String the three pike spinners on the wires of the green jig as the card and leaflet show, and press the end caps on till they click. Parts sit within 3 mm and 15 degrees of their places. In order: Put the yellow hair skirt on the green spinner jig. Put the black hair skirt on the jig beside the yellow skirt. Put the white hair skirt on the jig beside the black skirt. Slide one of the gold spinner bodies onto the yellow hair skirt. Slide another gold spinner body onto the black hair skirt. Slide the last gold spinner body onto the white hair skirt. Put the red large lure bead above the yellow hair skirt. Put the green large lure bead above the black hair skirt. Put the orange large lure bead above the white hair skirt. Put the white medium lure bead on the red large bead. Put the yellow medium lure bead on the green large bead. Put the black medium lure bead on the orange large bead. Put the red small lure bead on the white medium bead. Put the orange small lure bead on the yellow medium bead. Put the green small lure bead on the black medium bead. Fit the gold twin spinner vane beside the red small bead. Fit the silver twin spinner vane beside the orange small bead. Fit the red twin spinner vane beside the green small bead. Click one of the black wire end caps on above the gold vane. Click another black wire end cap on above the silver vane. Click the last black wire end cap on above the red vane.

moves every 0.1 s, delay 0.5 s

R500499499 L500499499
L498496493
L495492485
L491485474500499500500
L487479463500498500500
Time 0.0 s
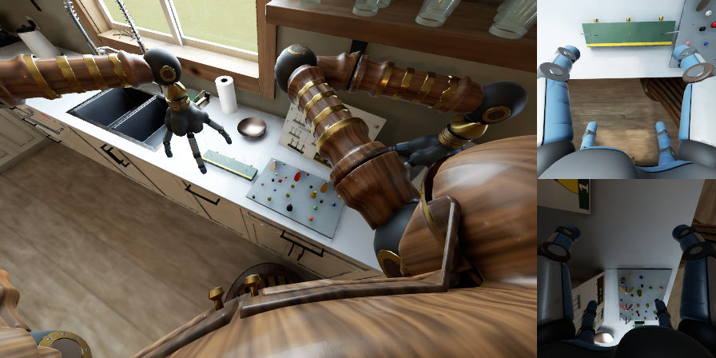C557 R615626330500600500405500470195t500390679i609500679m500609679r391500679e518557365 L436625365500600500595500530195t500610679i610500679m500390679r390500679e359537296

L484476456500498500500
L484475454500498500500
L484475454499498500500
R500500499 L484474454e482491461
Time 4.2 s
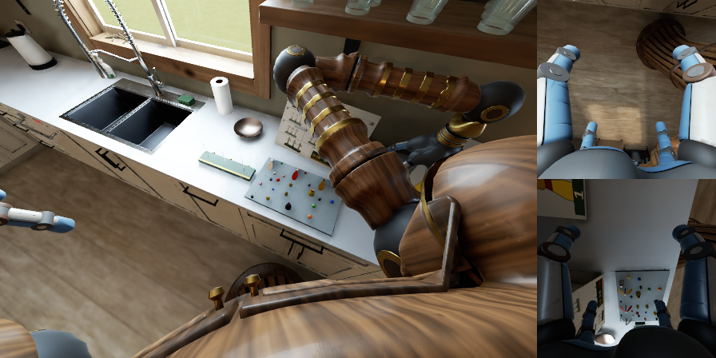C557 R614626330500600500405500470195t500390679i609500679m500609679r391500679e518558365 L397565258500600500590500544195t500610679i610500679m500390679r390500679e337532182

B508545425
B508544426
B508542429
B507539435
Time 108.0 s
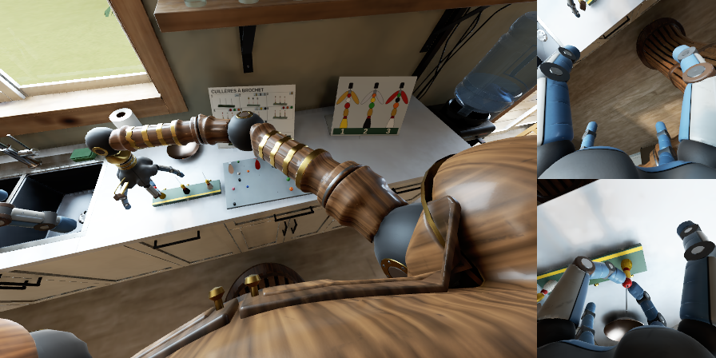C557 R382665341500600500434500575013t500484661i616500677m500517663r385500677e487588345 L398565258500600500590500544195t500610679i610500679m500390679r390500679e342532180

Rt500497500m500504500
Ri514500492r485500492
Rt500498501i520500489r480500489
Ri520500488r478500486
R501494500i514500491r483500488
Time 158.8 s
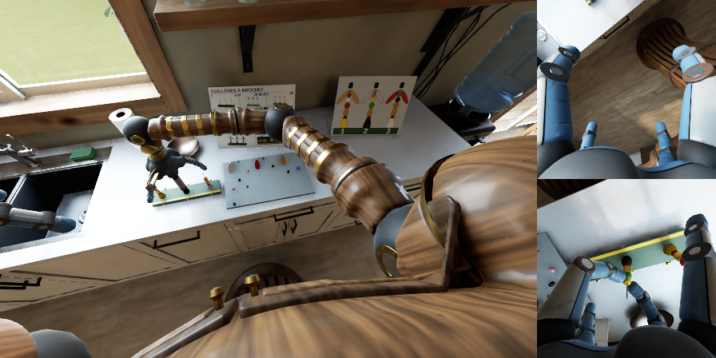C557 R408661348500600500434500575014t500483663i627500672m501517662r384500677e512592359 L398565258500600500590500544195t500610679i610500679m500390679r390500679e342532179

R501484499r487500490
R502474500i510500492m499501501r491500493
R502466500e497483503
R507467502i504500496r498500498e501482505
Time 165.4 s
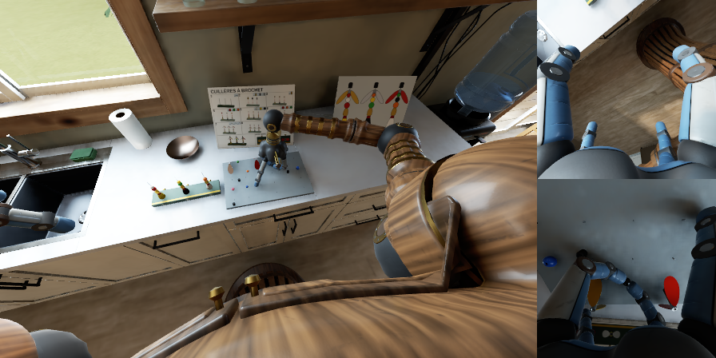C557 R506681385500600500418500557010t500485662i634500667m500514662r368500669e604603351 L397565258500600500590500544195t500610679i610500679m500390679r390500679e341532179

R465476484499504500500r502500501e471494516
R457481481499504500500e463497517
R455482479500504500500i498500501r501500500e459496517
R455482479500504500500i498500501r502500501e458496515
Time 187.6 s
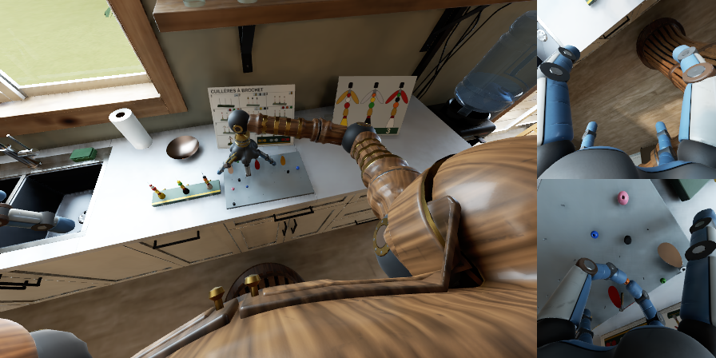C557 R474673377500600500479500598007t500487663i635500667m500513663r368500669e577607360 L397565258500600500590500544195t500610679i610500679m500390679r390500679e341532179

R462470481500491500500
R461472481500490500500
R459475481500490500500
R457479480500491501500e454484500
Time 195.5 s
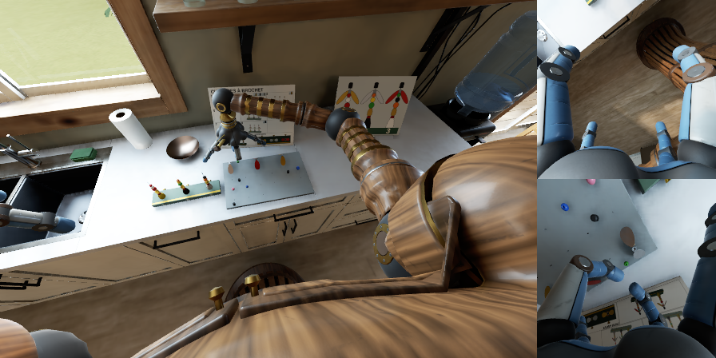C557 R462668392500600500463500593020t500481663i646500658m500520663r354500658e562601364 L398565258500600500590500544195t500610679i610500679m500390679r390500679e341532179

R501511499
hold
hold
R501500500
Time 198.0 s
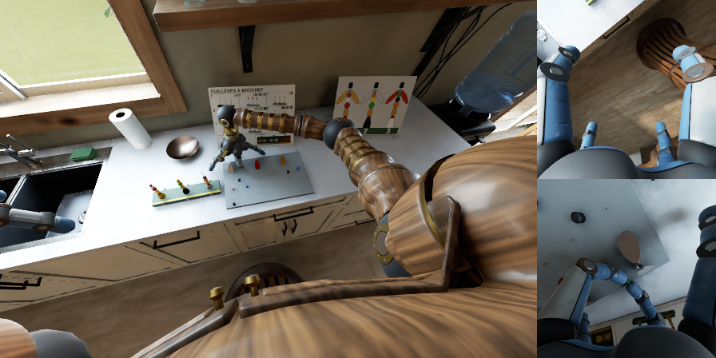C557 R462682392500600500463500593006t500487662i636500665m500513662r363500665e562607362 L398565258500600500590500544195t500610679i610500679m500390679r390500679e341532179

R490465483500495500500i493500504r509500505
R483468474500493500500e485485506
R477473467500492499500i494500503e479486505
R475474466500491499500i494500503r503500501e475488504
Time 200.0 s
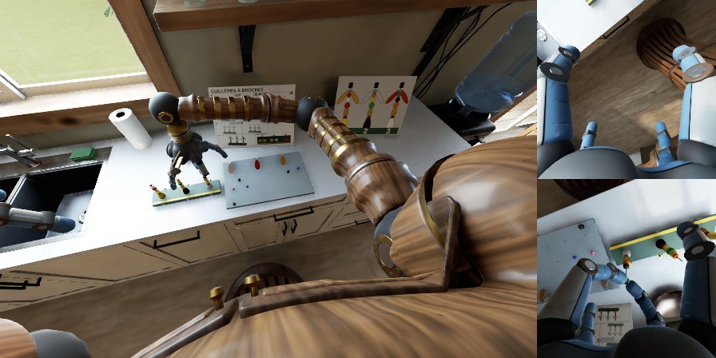C557 R433647353501600500434500575005t500488663i615500677m500513662r384500677e535590366 L398565258500600500590500544195t500610679i610500679m500390679r390500679e342532179

R501503499
R501507499
R501508499
R502508500
R502512500
R501515499e500506498
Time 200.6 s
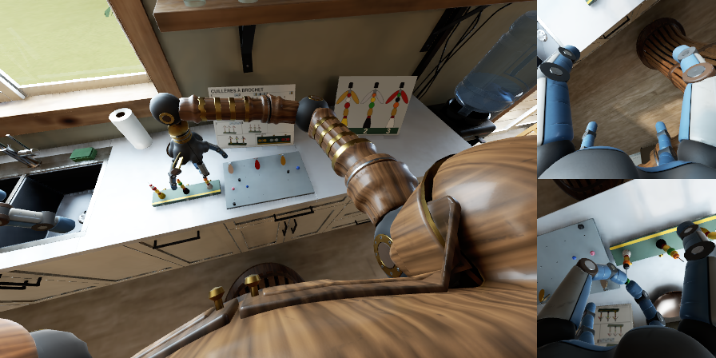C557 R433647353500600500434500575005t500488663i615500677m500513662r384500677e535590366 L398565258500600500590500544195t500610679i610500679m500390679r390500679e341532179

R501514499e501504499
R502511499
R502506499
R501501499
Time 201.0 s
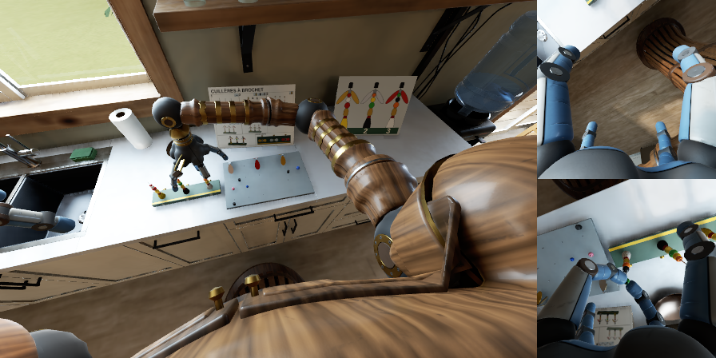C557 R433651354501600500434500575005t500488663i615500677m500513662r384500677e536593366 L398565258500600500590500544195t500610679i610500679m500390679r390500679e341532179

hold
hold
hold
Rt500502499m500498499
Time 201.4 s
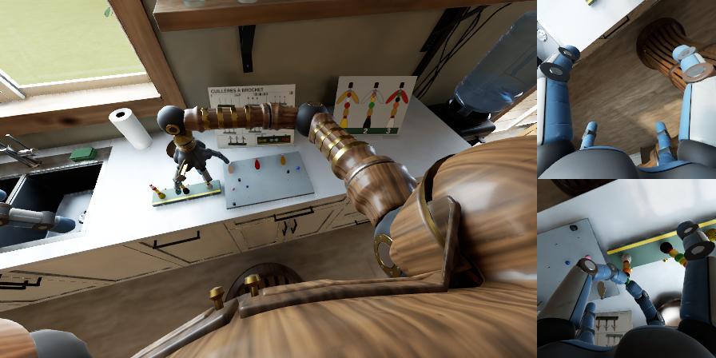C557 R433657353501600500434500575005t500488663i615500677m500513662r384500677e536595365 L398565258500600500590500544195t500610679i610500679m500390679r390500679e341532179

Rt500500499m500499500
Rt500499500m500501500
Rt500498500m500502500
Rt500498500m500502499
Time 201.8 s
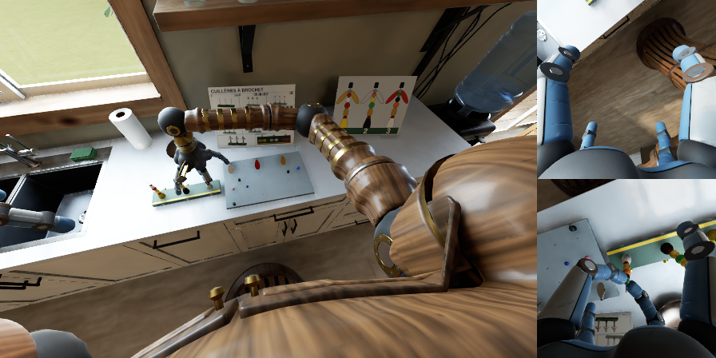C557 R433657353500600500434500575005t500488663i615500677m500513662r384500677e536595365 L398565258500600500590500544195t500610679i610500679m500390679r390500679e341532179

Rt500497500m500503500
Rt500491500i513500494m500508500r487500494
Ri517500491r483500491
Ri517500490m500506500r483500490
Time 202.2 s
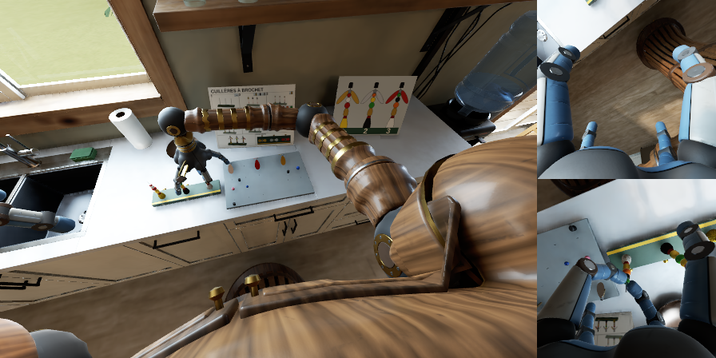C557 R433657353500600500434500575008t500486663i615500677m500514663r384500677e536595365 L398565258500600500590500544195t500610679i610500679m500390679r390500679e341532179

Ri516500489r485500490
R502494499i514500489r486500489
R502485499i511500491r489500491
R505474501500499500500i507500494
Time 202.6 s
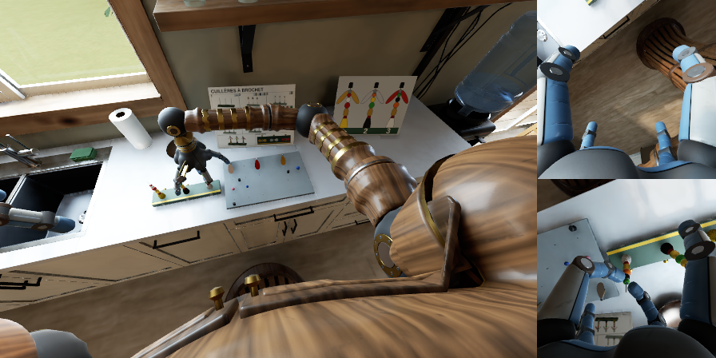C557 R433657353500600500434500575022t500479663i625500673m500520662r375500673e536595365 L398565258500600500590500544195t500610679i610500679m500390679r390500679e341532179

R511465504500497500500
R521470510500494500500e517483507
R534486516500491500500e530491506
R536499517500490500500e535498504
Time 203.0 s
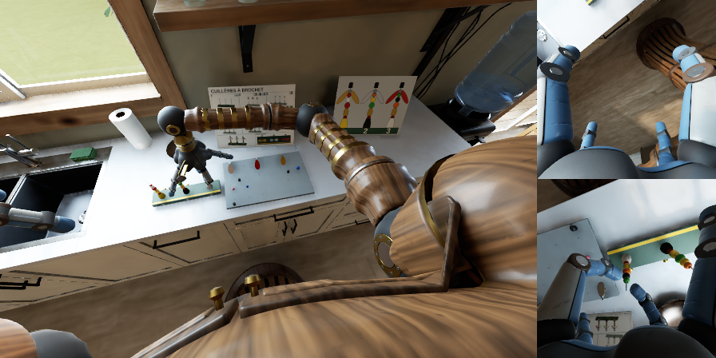C557 R433654353500600500434500575026t500477663i642500660m500523663r359500662e536594365 L398565258500600500590500544195t500610679i610500679m500390679r390500679e341532179

R529502513499492500500r495500496e526500502
R517501507499495499500e512502500
R506500502r495500496e503501500
hold
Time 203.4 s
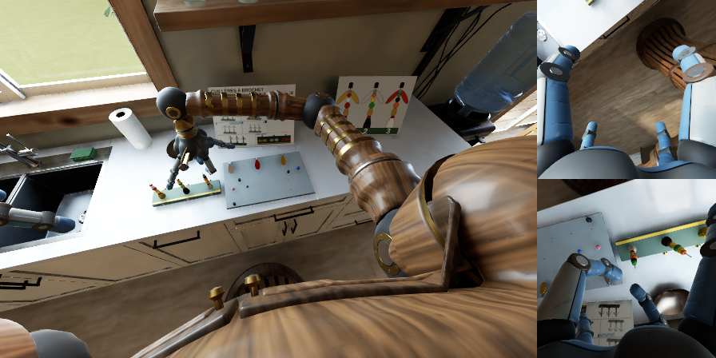C557 R442643358500600501427500569027t500477663i645500658m500523663r359500662e545588368 L398565258500600500590500544195t500610679i610500679m500390679r390500679e342532179

hold
hold
hold
Rr498500498
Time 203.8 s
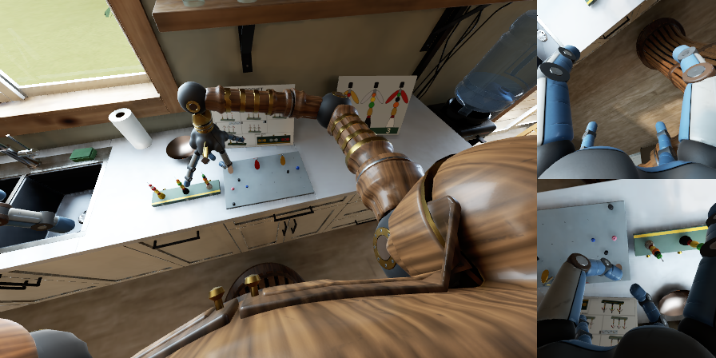C557 R449644362500600500422500562027t500477663i645500658m500523663r355500658e552588368 L397565258500600500590500544195t500610679i610500679m500390679r390500679e341532179

R503499500
hold
hold
Rr497500497
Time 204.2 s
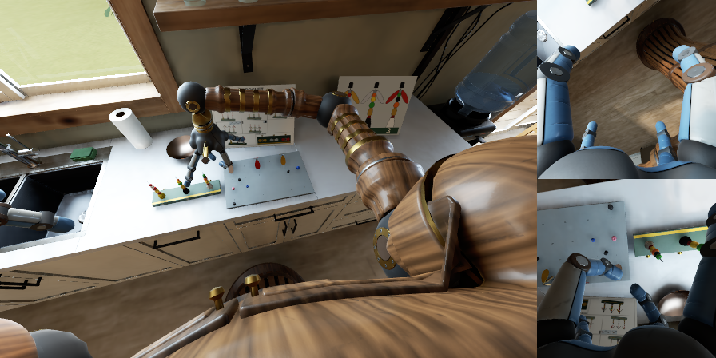C557 R449644362500600500422501562027t500477663i645500658m500523663r356500659e552588369 L398565258500600500590500544195t500610679i610500679m500390679r390500679e341532179

hold
Rm500501500
Rt500489508i496500504m500511508r502500502
Rt500466518i484500512m500537519r513500510
Rt500434519i472500518m500560519r522500515
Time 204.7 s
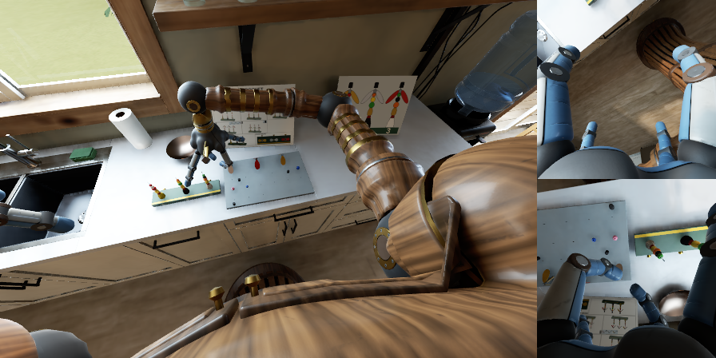C557 R450644362501600500422501562027t500477663i645500658m500523663r356500660e552588369 L398565258500600500590500544195t500610679i610500679m500390679r390500679e341532179

Rt500433509i469500517m500573508r526500515
Rt500452499i478500511m500553499r523500511
Rt500474495m500531495
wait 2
Rt500497499r501500500
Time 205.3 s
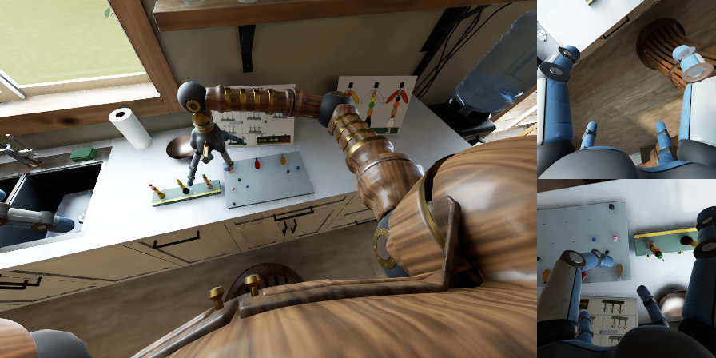C557 R450644362501600500422501562118t500429684i626500671m500567683r372500671e552588369 L398565258500600500590500544195t500610679i610500679m500390679r390500679e341532179

Rt500499500
R503500500t500506500i497500500m500497500r503500500
R510501504500497501500t500513500i491500500m500492500r508500500
R518501508500494501500i489500500m500488500r512500500
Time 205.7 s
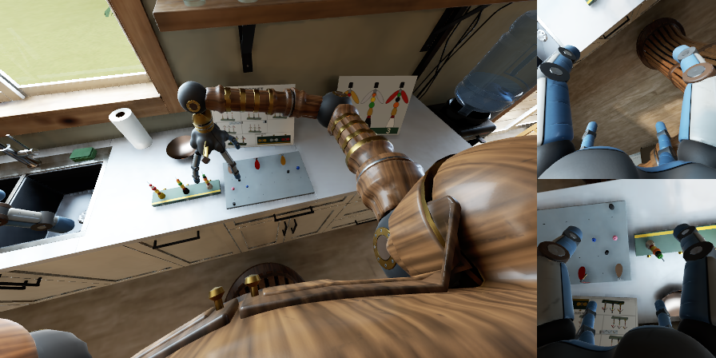C557 R450644362501600500422501562195t500391679i610500679m500609679r389500679e552588369 L398565258500600500590500544195t500610679i610500679m500390679r390500679e341532179

R525502511500491500500t500509500i489500500m500489500r511500500
R528502512500490500500t500506500i489500500m500489500r511500500
R529502513500490500500t500505500i489500500m500489500r511500500e526496499
R529502512500490500500t500505500i489500500m500489500r511500500
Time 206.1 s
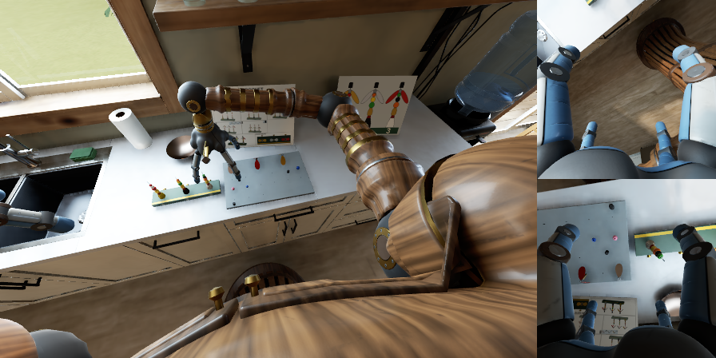C557 R450644362500600500421500562194t500393679i608500679m500607679r392500679e555589368 L398565258500600500590500544195t500610679i610500679m500390679r390500679e341532179

R528502512500491500500t500506500i489500500m500489500r511500500
R528503513500491499500t500507500i489500500m500489500r511500500
R529503513500490499500t500508500i489500500m500489500r511500500
R529502513500490500500t500508500i489500500m500489500r511500500
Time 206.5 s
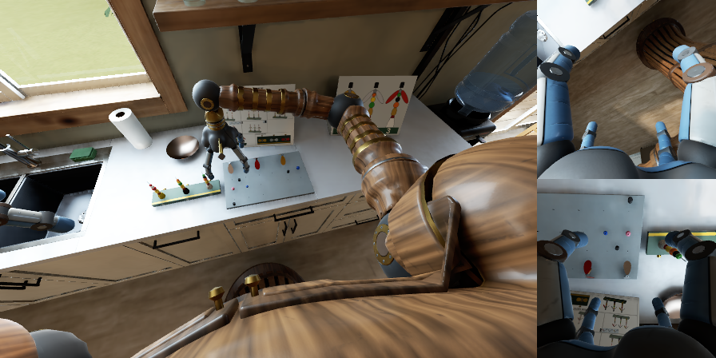C557 R461645368500600500414500550168t500406679i593500679m500593679r406500679e566588368 L398565258500600500590500544195t500610679i610500679m500390679r390500679e341532179

R529502513500490500500t500509500i489500500m500489500r511500500e524496495
R528502513500490500500t500509500i489500500m500488500r511500500e523494495
R528502513500491500500t500509500i488500500m500488500r512500500
R529503513500491500500t500509500i488500500m500488500r512500500
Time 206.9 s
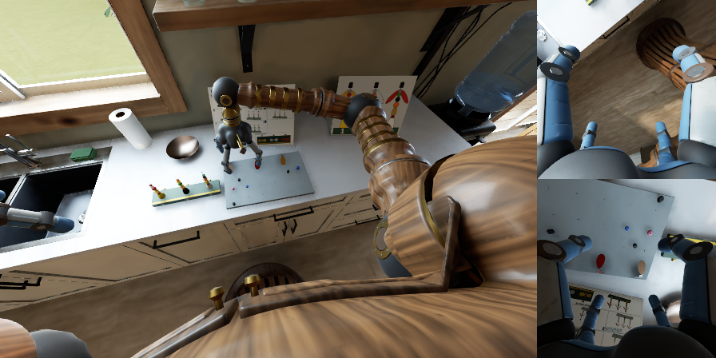C557 R473647373500600500407500536147t500413679i580500679m500580679r420500679e578589366 L397565258500600500590500544195t500610679i610500679m500390679r390500679e341532179

R529503513501490500500t500511500i488500500m500488500r512500500
R528502513501490499500t500512500i487500500m500487500r513500500
R528502513500491499500t500512500i487500500m500487500r513500500e520495493
R528503512500491500500t500512500i487500500m500487500r513500500e520495492
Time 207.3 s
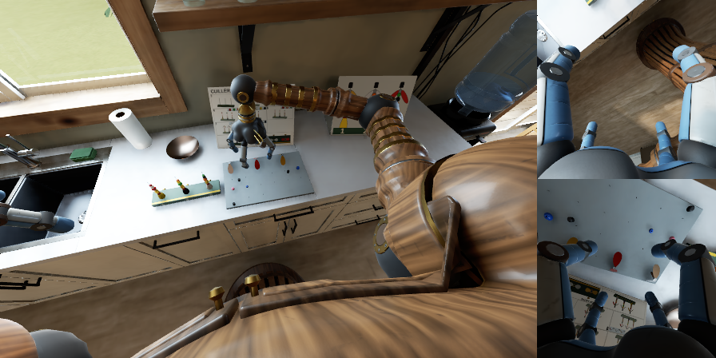C557 R485648379500600500402500521122t500424679i567500679m500566679r433500679e589587363 L397565258500600500590500544195t500610679i610500679m500390679r390500679e341532179

R529503512500490500500t500512500i487500500m500487500r513500500
R529504513500490500500t500513500i487500500m500487500r513500500
R528505513500491500500t500513499i486500499m500487499r514500499
R526506511500491500500t500513499i486500499m500486499r514500499
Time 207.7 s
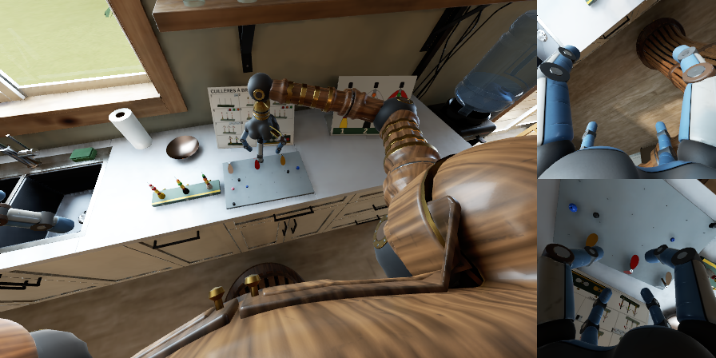C557 R497649386500600500400500506094t500438679i553500679m500552679r447500679e599587359 L397565258500600500590500544195t500610679i610500679m500390679r390500679e341532179

R521508509501492500500t500512500i488500500m500488500r512500500
R516509507501495500500t500511501i495500500m500495500r505500500
R510508504t500511501i496500500m500496500r504500500e503500498
R504507501t500502499i495500498m500495498r505500498
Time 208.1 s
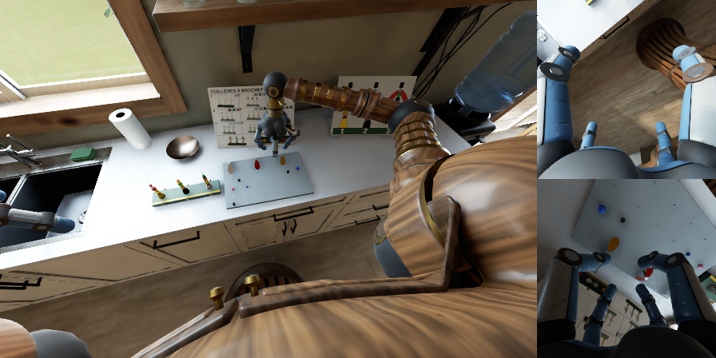C557 R509652392500600500400500491064t500453679i538500680m500537680r463500680e608587355 L397565258500600500590500544195t500610679i610500679m500390679r390500679e341532179

Rt500509495i483500492m500484492r517500492
Rt500505500i499500500m500499500r501500500
R501499499t500508497i492500496m500493496r508500496
Rt500513494i485500491m500485491r515500491
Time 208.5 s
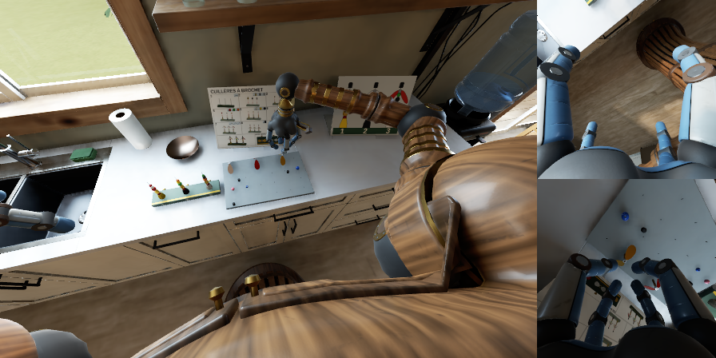C557 R518656396500600500402500481037t500468679i526500679m500525679r475500679e613587352 L397565258500600500590500544195t500610679i610500679m500390679r390500679e341532179

R501500499500499500500t500499502i506500503m500506503r494500503
Rt500496504
hold
hold
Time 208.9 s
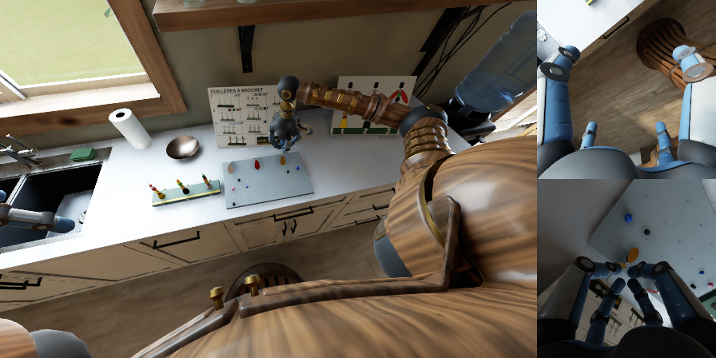C557 R518657396500600500402500481021t500477677i517500676m500517676r483500676e613588352 L397565258500600500590500544195t500610679i610500679m500390679r390500679e341532179

Rr498500500
hold
R500499498
hold
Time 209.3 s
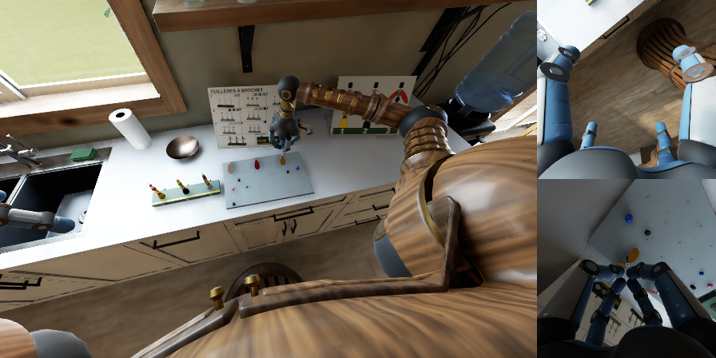C557 R518657396500600500402500480023t500478678i520500678m500520678r480500678e613588352 L397565258500600500590500544195t500610679i610500679m500390679r390500679e341532179

hold
hold
R500509499
R500519499
R501525499
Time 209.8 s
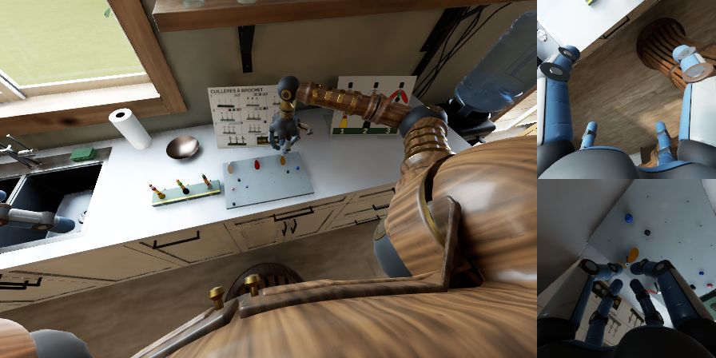C557 R518657396500600500402500480026t500477679i523500679m500523679r477500679e613588352 L397565258500600500590500544195t500610679i610500679m500390679r390500679e341532179

R501525499
R501521499e497509499
R501514499
R501507499
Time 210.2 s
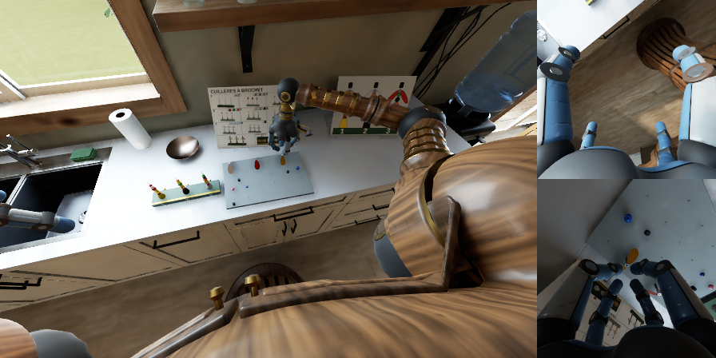C557 R518661396500600500402500480026t500477679i523500679m500523679r477500679e612590351 L397565258500600500590500544195t500610679i610500679m500390679r390500679e341532179

hold
hold
hold
hold
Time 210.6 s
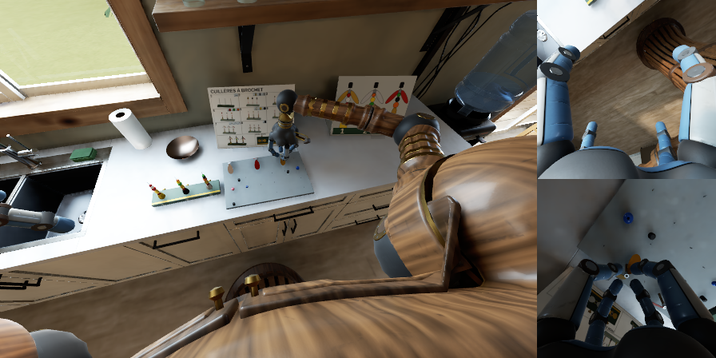C557 R518671396500600500402500480026t500477679i523500679m500523679r477500679e612594350 L397565258500600500590500544195t500610679i610500679m500390679r390500679e341532179

Rt500504500m500497500
hold
Rt500504500m500497500
Rt500504500m500497500
Rt500504500m500497500
Rt500504500m500497500
Rt500504500m500497500
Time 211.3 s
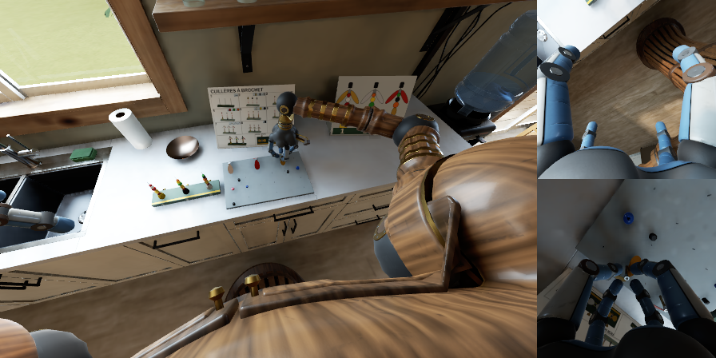C557 R518671396500600500402500480024t500479679i523500679m500522679r477500679e612595350 L397565258500600500590500544195t500610679i610500679m500390679r390500679e341532179

Rt500503500m500497500
Rm500497500
Rm500497500
Rm500497500
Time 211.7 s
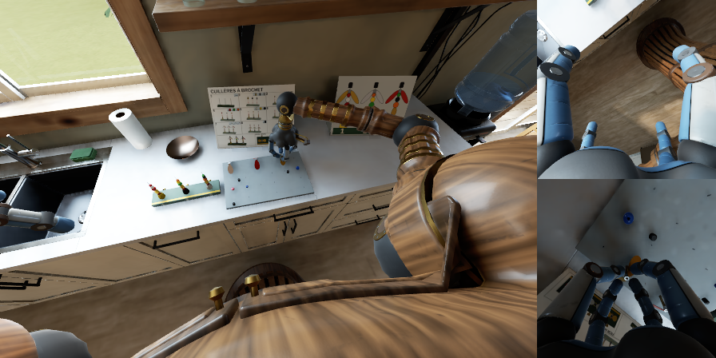C557 R518671396500600500402500480015t500484679i523500679m500519679r477500679e612595350 L397565258500600500590500544195t500610679i610500679m500390679r390500679e341532179

Rm500497500
Rm500497500
R501500499t500501500m500497500
Rt500502499
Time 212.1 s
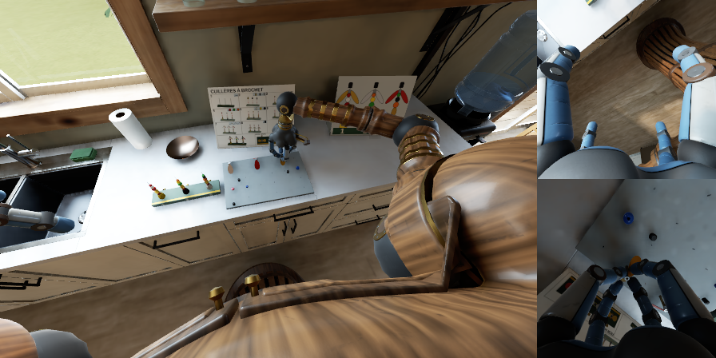C557 R518671396500600500402500480009t500487679i523500679m500516679r477500679e612595350 L397565258500600500590500544195t500610679i610500679m500390679r390500679e341532179

Rm500496499
Rt500503498m500495498
R501499499m501493496
R501496499
R501492499t500502499m501493496
R501490499
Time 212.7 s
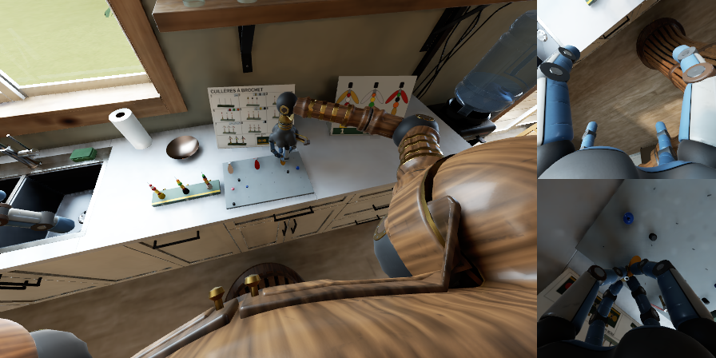C557 R518671396500600500402500480006t500487679i523500679m500513681r477500679e612595350 L397565258500600500590500544195t500610679i610500679m500390679r390500679e341532179

R501490499
R500484499
R499477499500501500500
R493471497500503500500e494485508
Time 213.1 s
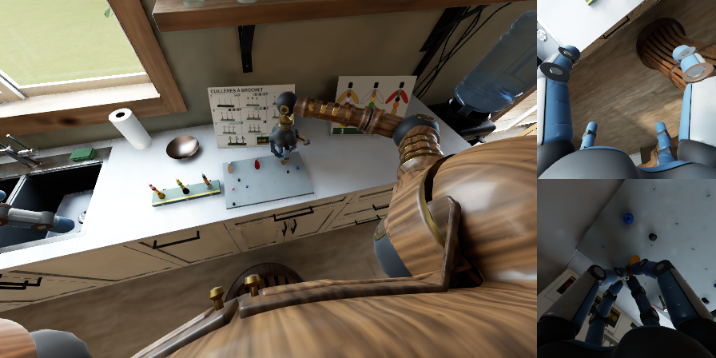C557 R518670396500600500402500480005t500487679i523500679m500512680r477500679e612594350 L397565258500600500590500544195t500610679i610500679m500390679r390500679e341532179

R484470493500506500500e489485511
R472474487500510500500e479489515
R461480483499513500500
R455482481499515500500
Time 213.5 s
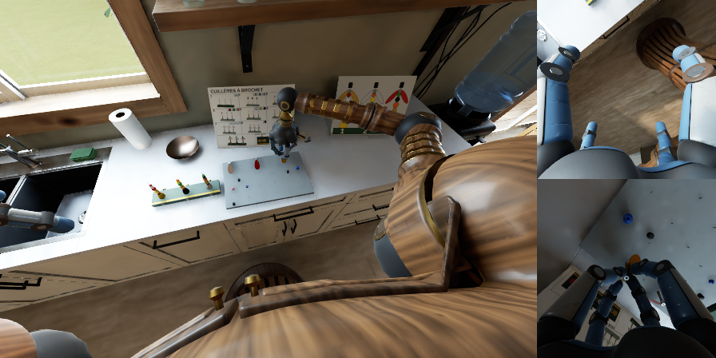C557 R518664395500600500402500480005t500487679i523500679m501512680r477500679e612591351 L397565258500600500590500544195t500610679i610500679m500390679r390500679e341532179

R454483481500516500500
R454485481500515500500e459497517
R454486480500515500500e458494516
R454487480500515500500
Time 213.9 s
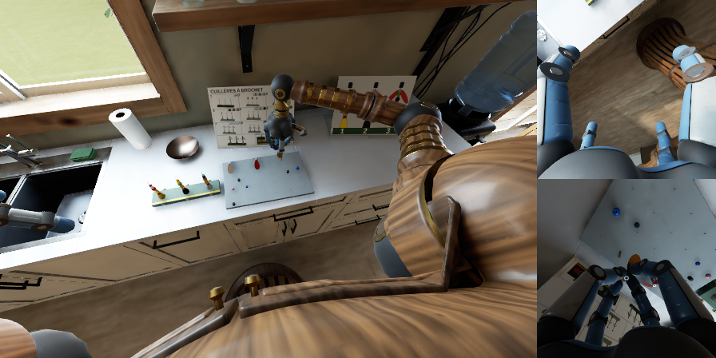C557 R508652392500600500400500492005t500487679i523500679m501512680r477500679e604586357 L397565258500600500590500544195t500610679i610500679m500390679r390500679e341532179

R454488480500515501500
R454490480500516501500
R454491480500516500500e453498507
R453491480500515501500e452494506
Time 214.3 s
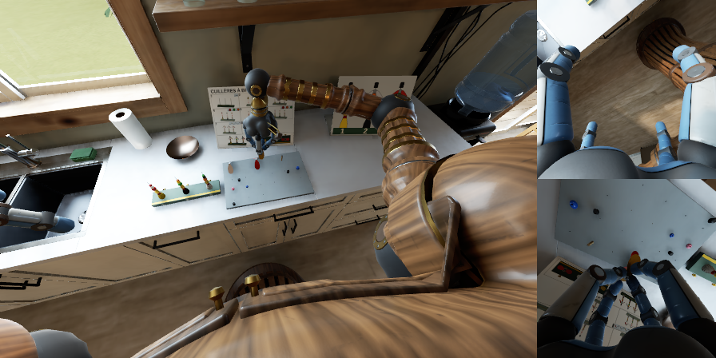C557 R487645384500600500401500516005t500487679i523500679m501512680r477500679e587585364 L397565258500600500590500544195t500610679i610500679m500390679r390500679e341532179

R453492480500515501500e453497503
R454493480500515501500e451499500
R454494480500515501500e451497498
R453494480501515501500e451496496
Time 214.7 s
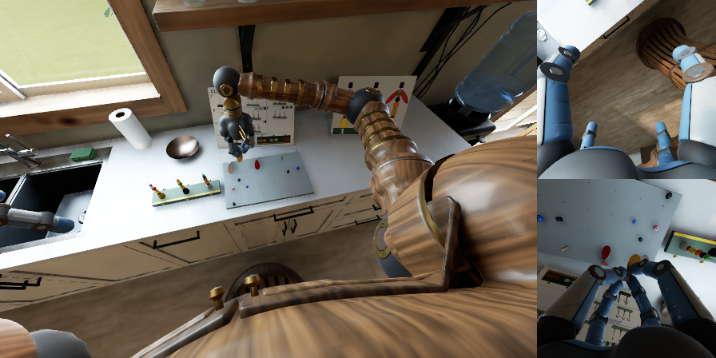C557 R466641375501600500408501540005t500487679i523500679m501512680r477500679e566584369 L397565258500600500590500544195t500610679i610500679m500390679r390500679e341532179

R453494480501515501500e450497493
R454494480500515501500e452495491
R454494480500515501500
R453493480501515501500
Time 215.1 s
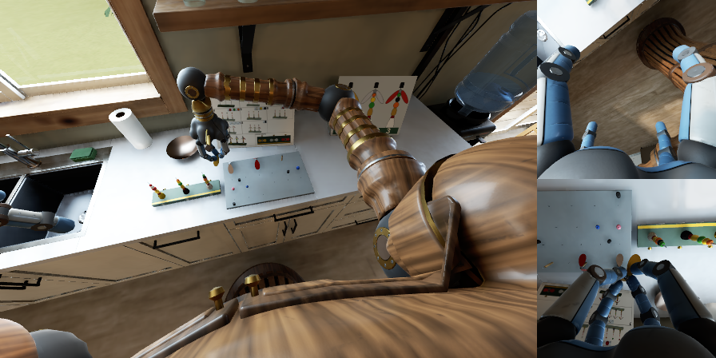C557 R445638366501600499420501560005t500487679i523500679m501512680r477500679e545583369 L398565258500600500590500544195t500610679i610500679m500390679r390500679e341532179

R453494480501516501500
R454494480501515501500e453492481
R455495481501514501500e455490479
R458497482501514502500e459495478
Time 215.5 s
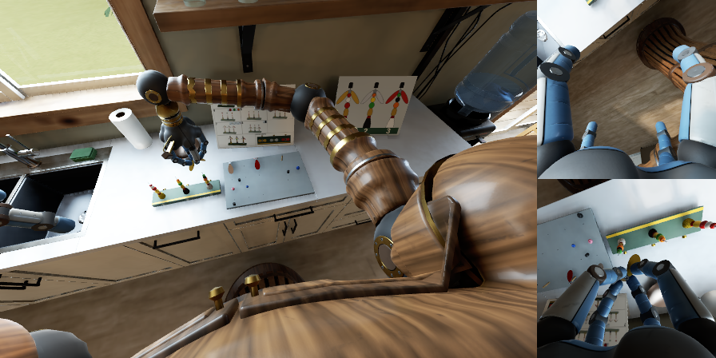C557 R423635358501600499437501578005t500487679i523500679m501512680r477500679e523580365 L398565258500600500590500544195t500610679i610500679m500390679r390500679e342532179

R463502484501513502500e463497478
R470507487501510501500
R476512490501507501500
R485515493500504502500
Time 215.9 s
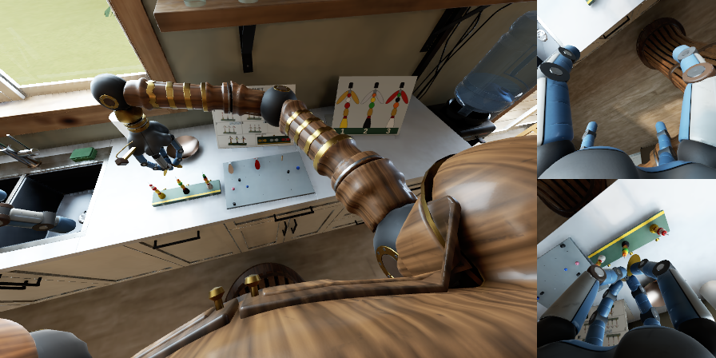C557 R402633349502600500457501590005t500487679i523500679m501512680r477500679e502577357 L398565258500600500590500544195t500610679i610500679m500390679r390500679e342531179

R493516496
R499513499501500501500
R501509500
R502504500
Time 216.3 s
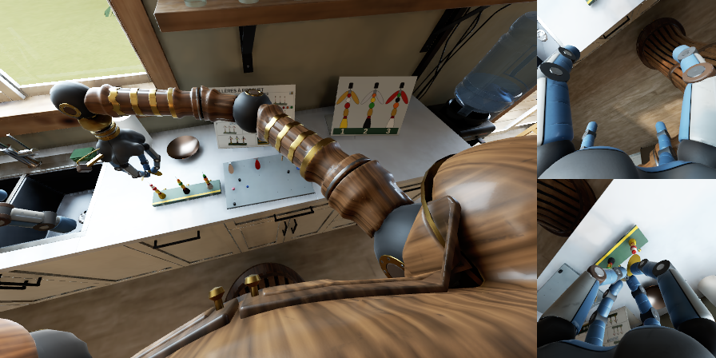C557 R386635343501600500474501597005t500487679i523500679m501512680r477500679e488577348 L398565258500600500590500544195t500610679i610500679m500390679r390500679e342531180

hold
hold
R501499499
hold
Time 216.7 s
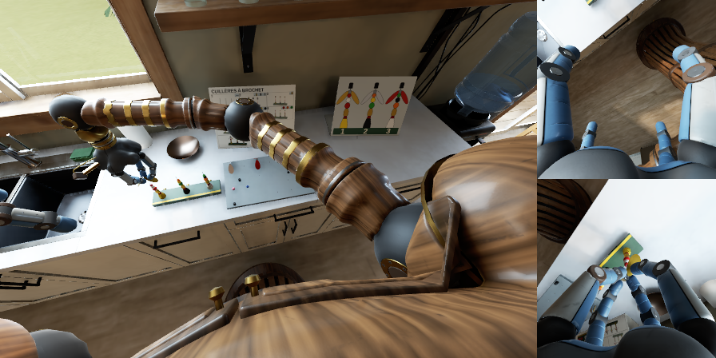C557 R382642341501600500477500597005t500487679i523500679m501512680r477500679e486580346 L398565258500600500590500544195t500610679i610500679m500390679r390500679e342531180

hold
hold
hold
hold
R502498499
